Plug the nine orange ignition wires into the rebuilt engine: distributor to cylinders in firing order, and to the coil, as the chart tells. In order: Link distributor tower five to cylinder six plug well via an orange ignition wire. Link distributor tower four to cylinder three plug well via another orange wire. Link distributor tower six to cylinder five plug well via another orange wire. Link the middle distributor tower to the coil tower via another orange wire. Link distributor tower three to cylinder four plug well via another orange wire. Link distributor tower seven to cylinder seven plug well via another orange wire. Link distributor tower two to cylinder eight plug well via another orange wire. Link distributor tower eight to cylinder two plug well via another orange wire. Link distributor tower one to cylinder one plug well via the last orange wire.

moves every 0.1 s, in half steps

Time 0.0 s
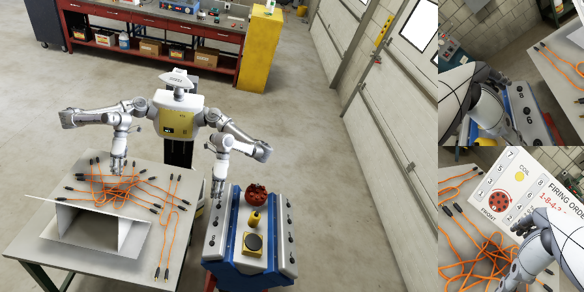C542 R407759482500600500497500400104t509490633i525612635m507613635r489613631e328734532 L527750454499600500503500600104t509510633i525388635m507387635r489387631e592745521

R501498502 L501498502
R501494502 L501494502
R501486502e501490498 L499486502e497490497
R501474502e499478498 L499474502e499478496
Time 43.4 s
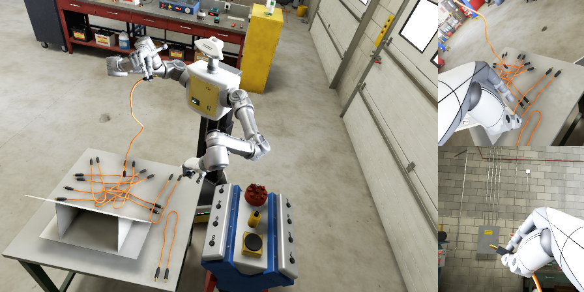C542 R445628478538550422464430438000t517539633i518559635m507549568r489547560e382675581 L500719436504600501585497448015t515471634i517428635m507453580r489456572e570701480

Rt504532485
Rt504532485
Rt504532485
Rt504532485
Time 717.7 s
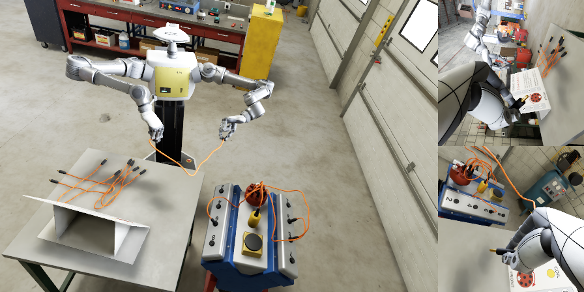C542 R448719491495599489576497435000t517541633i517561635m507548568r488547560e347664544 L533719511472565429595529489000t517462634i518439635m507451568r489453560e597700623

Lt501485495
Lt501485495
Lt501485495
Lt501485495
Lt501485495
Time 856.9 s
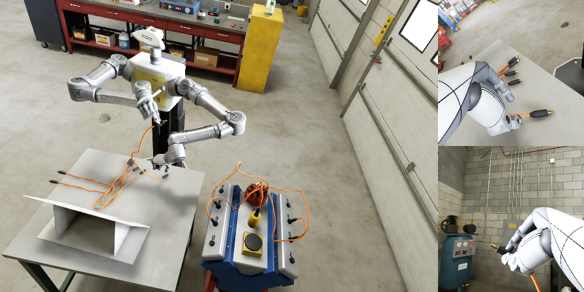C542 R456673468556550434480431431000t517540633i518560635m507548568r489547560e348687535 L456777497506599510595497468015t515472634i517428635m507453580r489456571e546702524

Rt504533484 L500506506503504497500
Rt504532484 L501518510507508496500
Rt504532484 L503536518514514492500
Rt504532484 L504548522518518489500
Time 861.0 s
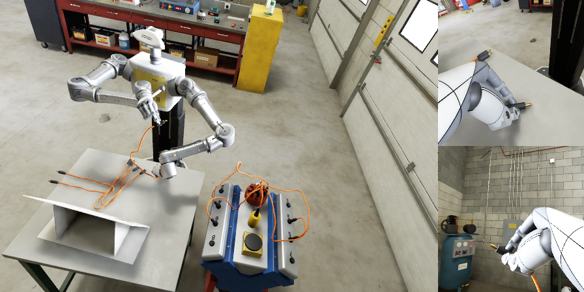C542 R456673468556550434480431431000t517540633i518560635m507548568r489547560e349687535 L457799503520594527585497448000t517459633i518439634m507452569r489454561e535718516

Rt505532484i506468482 L499482502t503470486
Rt505532484 L499468502t503470486
Rt505532484 L499458502t503470486
Rt505532484 L501462502t503470486
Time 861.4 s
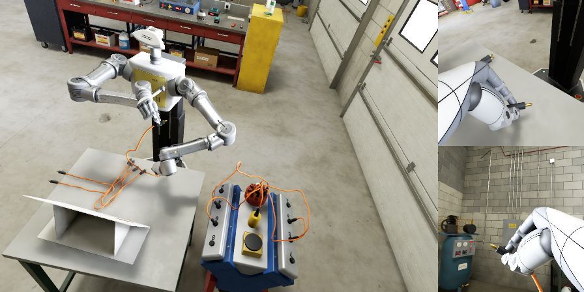C542 R456673468556550434480431431000t517540633i518560635m507548568r489547560e349687535 L457793503520594527585496448000t517459633i518439634m507451568r489453560e536715516

Rt505532484 L499474502t503470486
Rt505532484 L499486502t503470486
Rt505532484 Lt503470486
Rt505532484 Lt504470486
Rt505532484 Lt504470486
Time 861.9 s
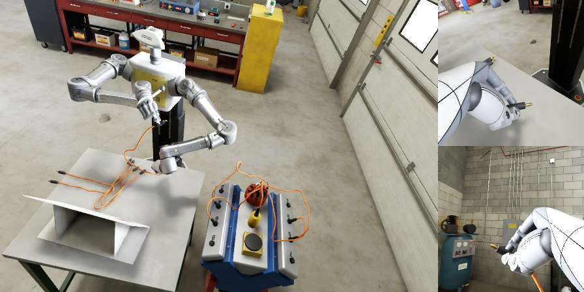C542 R456673468556550434480431431000t517540633i518560635m507548568r489547560e349687535 L458791503520594527585497448000t517459633i518439634m507451568r489453560e536713516

Rt505532484 Lt504470486
Rt505532484 Lt504470486
Rt505532484 Lt504470486
Rt505532484 Lt504470486
Rt505532484 Lt504470486
R495500505501500502500t505532484 Lt504470486
R490506509504498507500t505532484 Lt504470486
R480518511510496514500t505532484 Lt504470486
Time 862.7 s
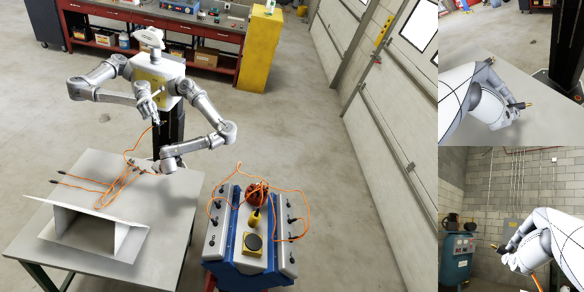C542 R455675468555553435483431429000t517540633i518560635m507548568r489547560e347687536 L458791503520594527585497448000t517459633i518439634m507451568r489453560e536713516

R471530514516496521500t505532484 Lt504470486
R463540516519494524500t505532484e463466516 Lt504470486
R459544517522492527500t505532484e459462519 Lt504471486e495498495
R457544517522492529500t505532484e462460520 Lt504471486
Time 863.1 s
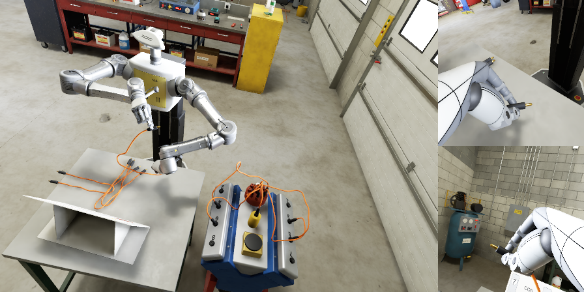C542 R448683470548568444496438421000t517540633i518560635m507548568r489547560e339681539 L457791503520594527585497448000t517459633i518439634m507451568r489453560e536713516

R457544517522492529500t505532484 Lt504470486
R459546517522490527500t505532484 L499492502498496501500t504470486
R459544517524488527500t505532484 L496478499496492499500t504471486
R459544517524486527500t505532484 L492454494493484498500t504471486
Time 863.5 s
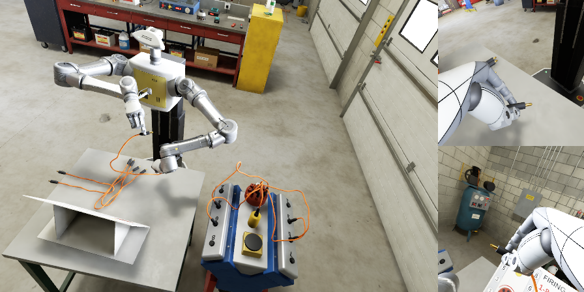C542 R438695474534585461515454412000t517540633i518560635m507548568r489547560e332674543 L457788503520594526587495452000t517459633i518439634m507451568r489453560e537712517

R457544517524486527500t505532484 L489430488491476496500t504470486
R455542518522484527500t505532484e479460522 L488412485486468495500t504470486
R454534520521482526500t505532484e477458524 L485406483484464496500t504471486
R448526522521480524500t505532484e477464524 L485402483484464496500t504471486
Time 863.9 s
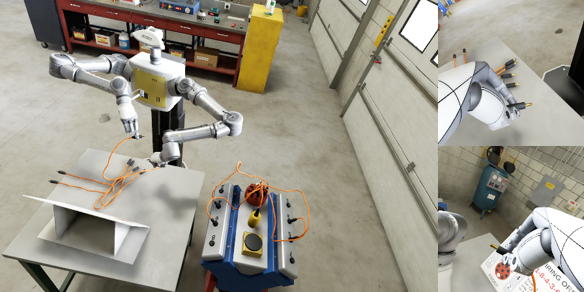C542 R428704478521595478533472410000t517540633i518560635m507548568r489547560e327666547 L454770499517596521596488474000t517459633i518439634m507451568r489453560e542701520

R442516523518478522500t505532484e475462529 L483404484486464495500t504471486
R438510522516474521500t505532484e473466530 L483404482486464495500t504471486
R436506525513472519500t505532484 L483404484486464495500t504471486
R437508527509472518500t505532484 L482408480484466494500t504471486
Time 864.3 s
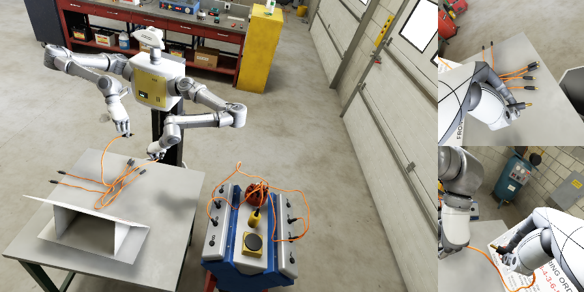C542 R415707483510599490552487416000t517540633i518560635m507548568r489547560e320660554 L451751494517597516599483501000t517459633i518439634m507451568r489453560e545689523

R437508527503470518500t505532484 L476414473484466494500t504471486
R437508527497468513500t505532484 L470424462484464496500t504471486
R435510527492468510500t505532484 L460436450484464496500t504471486
R433510530488468509500t505532484 L451444440484464496500t504471486
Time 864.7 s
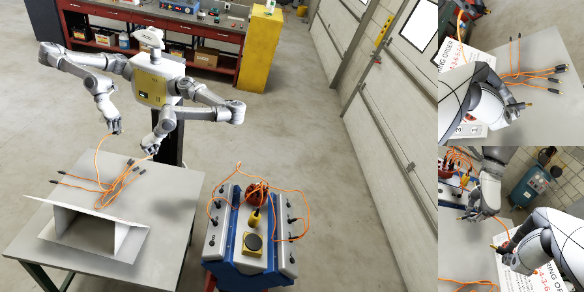C542 R402710488503599488571489430000t517540633i518560635m507548568r489547560e310660561 L445736485517598510594481528000t517459633i518439634m507451568r489453560e542684521

R433510530485468506500t505532484e442518546 L448450435484464494500t504471486e445488456
R434510532483470505500t505532484 L448452435484464494500t504471486
R434512534478472504500t505532484 L448452435484464494500t504471486
R434512534476474502500t505532484 L450452435484466494500t504471486
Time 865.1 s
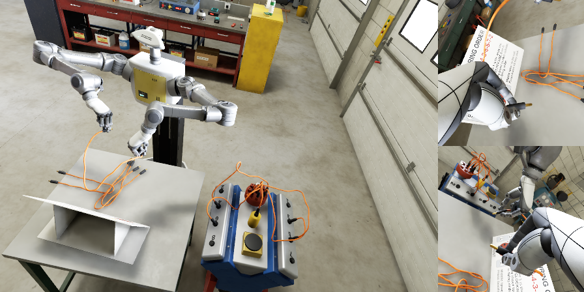C542 R388712493504597474585483449000t517540633i518560635m507548568r489547560e297665571 L435726470519598506583481553000t517459633i518439634m507451568r489453560e530681512

R434512532474476503500t505532484 L450454436484466494500t504471486
R434512532471478501500t505532484 L457462445484472496500t504469485i506532483
R434512534471478501500t505532484 L470472462487480497500t504469485
R434512534471478501500t505532484e456520578 L482484480491488498500t504469485
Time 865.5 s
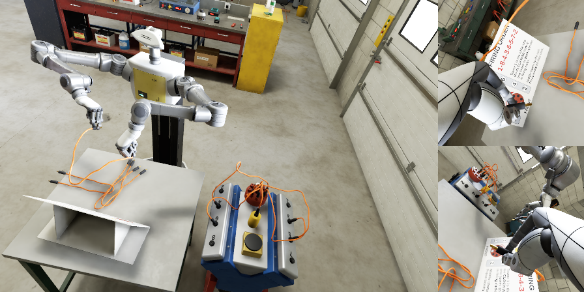C542 R374714498509589456592475468000t517540633i518560635m507548568r489547560e285672586 L427719459521598501571484569000t517459633i517439635m507452568r489453560e518679506

R436512533471480501500t505532484 Lt504469485
R438514531469482502500t505532484 Lt504469485
R438514531468484502500t505532484 L502498501t504469485
R438514531468484504500t505532484 Lt504469485
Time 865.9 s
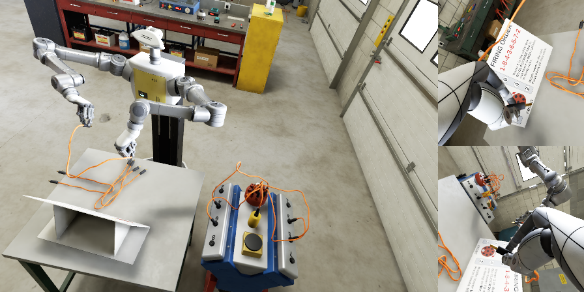C542 R361717503515577438595471487000t517540633i518560635m507548568r489547560e277676604 L427719458522598500570484569000t517459633i517439635m507452568r489453560e516679505

R437514529470486504500t505532484 Lt504469485i507533483
R450512523474488503500t505532484 Lt504469485
R465508517482490503500t505532484 Lt504468485
R482504511490494503500t505532484 Lt504468485
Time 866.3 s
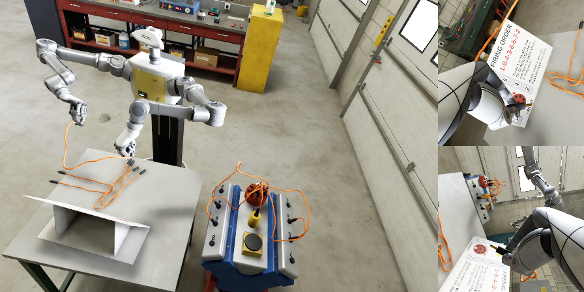C542 R351718507519566427596471499000t517540633i518560635m507548568r489547560e273682616 L426719459522598500570484569000t517459633i517439635m507452567r489453560e516679505

R493500504496498501500t505532484 Lt504468485i507534482
Rt505532485 Lt504468485
Rt505532485 Lt504468485
Rt505532484 Lt504468484
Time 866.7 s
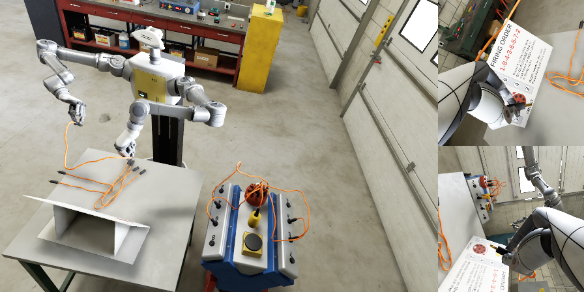C542 R350719507520565427596471500000t517540633i518560635m507548568r489547560e272684617 L426719458522598500570484569000t517459633i517438635m507452567r489453560e516679505

Rt505532484 Lt504468484i507535481
R503500503t505532484 Lt504468484
R507500502t505532484 L505500503t504468484
Rt505532484 Lt504468484
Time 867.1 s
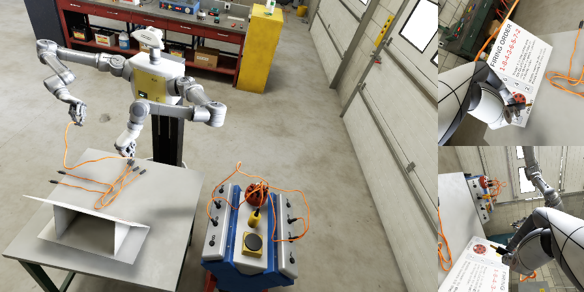C542 R351719507520565427596471500000t517540633i518560635m507548568r489547560e272683617 L427719459522598500570484569000t517459633i518438635m507452567r489453560e517679505

Rt505532484 Lt504468484
Rt505532484 Lt504468484
Rt505532484 Lt504468484
Rt505532484 Lt504468484
Rt505532484 Lt504468484
Rt505532484 Lt504468484
R502498501t505532484 Lt504468484
Rt505532484 Lt504468484
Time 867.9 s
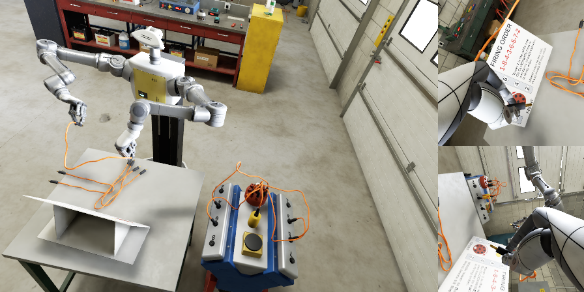C542 R351719507520565427596471500000t517540633i518560635m507548568r489547560e272683617 L427719458522598500570484569000t517459633i518438635m507452567r489453560e517679505

Rt505532484 Lt504468484
Rt505532484 Lt504468484
Rt505532485 Lt504468484
Rt505532485 Lt504468484
Rt505532484 Lt504468484
Lt504468484
Lt504468484
Lt504468484
Lt504468484
Lt504468484
Lt504468484
Lt504468484
Lt504468484
Lt504468484
Lt504468484
Lt504468484
Lt504468484
Lt504468484
Lt504468484
Lt504468484
Lt504468484
Lt504468484
Lt504468484
Lt504468484
Lt504468484
Lt504468484
Lt504468484
Lt504468484
Lt504468484
Lt504468484
Lt504468484
Lt504468484
Lt504468484
Lt504468484
Lt504468484
Lt504468484
Lt504468484
Lt504468484
Lt504468484
Lt504468484
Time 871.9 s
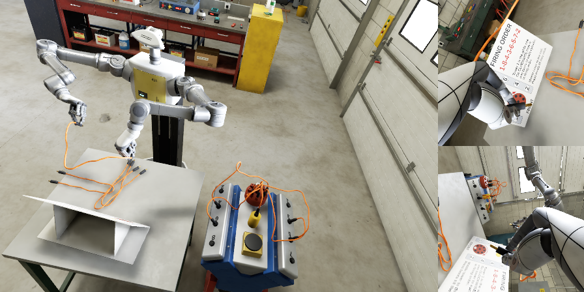C542 R351719507520565427596471500000t517540633i518560635m507548568r489547560e272683617 L427719458522598500570484569000t517459633i518438635m507452567r489453560e517679505

Lt504468484
Lt504468484
Lt504468484
Lt504468484
Lt504468484
Lt504468484
Lt504468484
Lt504468484
Lt504468484
Lt504468484
Lt504468484
Lt504468484
Lt504468484
Lt504468484
Lt504468484
Lt504468484
Lt504468484
Lt504468484
Lt504468484
Lt504468484
Lt504468484
Lt504468484
Lt504468484
Lt504468484
Lt504468484
Lt504468484
Lt504468484
Lt504468484
Lt504468484
Lt504468484
Lt504468484
Lt504468484
Lt504468484
Lt504468484
Lt504468484
Lt504468484
Lt504468484
Lt504468484
Lt504468484
Lt504468484
Lt504468484
Lt504468484
Lt504468484
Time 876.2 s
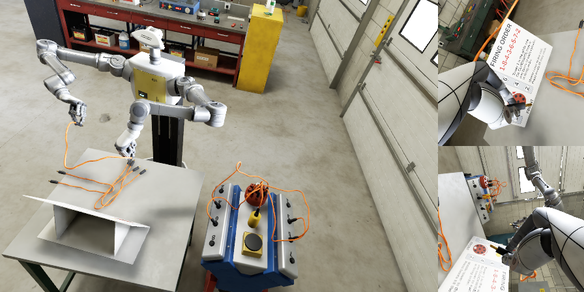C542 R351719507520565427596471500000t517540633i518560635m507548568r489547560e272683617 L427719458522598500570484569000t517459633i518438635m507452567r489453560e517679505

Lt504468484
Lt504468484
Lt504468484
Lt504468484
Lt504468484
Lt504468484
Lt504468484
Lt504468484
Lt504468484
Lt504468484
Lt504468484
Lt504468484
Lt504468484
Lt504468484 B500503501
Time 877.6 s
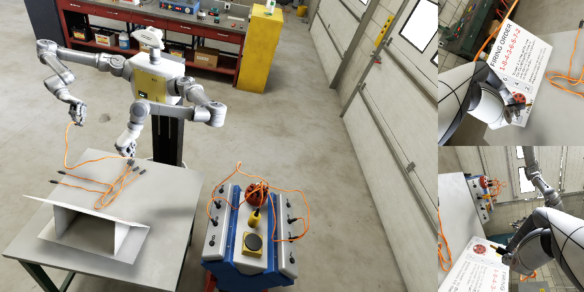C542 R351719507520565427596471500000t517540633i518560635m507548568r489547560e272683617 L427719458522598500570484569000t517459633i518438635m507452567r489453560e517679505

Lt504468484 B499508502
L504498501t504468484 B497516503
Lt504468484 B496525505
Lt504468484 B494533507
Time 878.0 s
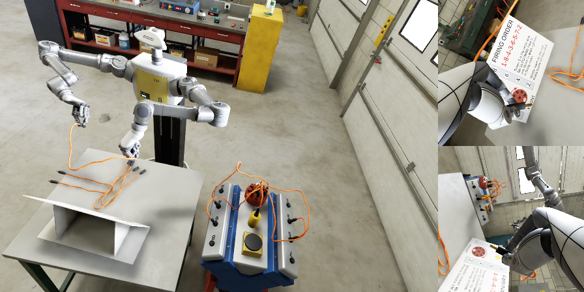C542 R357719505521565427596471501000t517540633i518560635m507548568r489547560e279683614 L433719458522597500570484570000t517459633i518438635m507452567r489453560e524679505

Lt504468484 B493540508
Lt504468484 B492546510
Lt504468484 B492552511
Lt504468484 B490558512
